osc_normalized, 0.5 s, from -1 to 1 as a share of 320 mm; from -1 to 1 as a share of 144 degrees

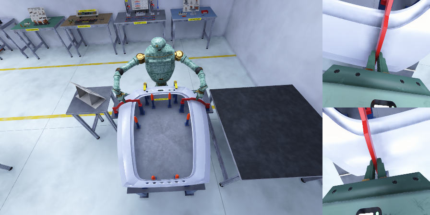R 534 -451 260, 1 19 -98, 100 -2 0, 8. L 541 407 232, -1 -21 -98, -100 1 0, 8. Base. Camera 1572 -15 1481, -60 0 -80, 5 100 -4

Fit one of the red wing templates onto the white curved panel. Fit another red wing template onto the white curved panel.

[-0.016, 0.013, -0.042, 0.000, 0.000, 0.000, 1.00, 0.000, 0.000, 0.000, 0.000, 0.000, 0.000, 1.00, 0.000, 0.000, 0.000]
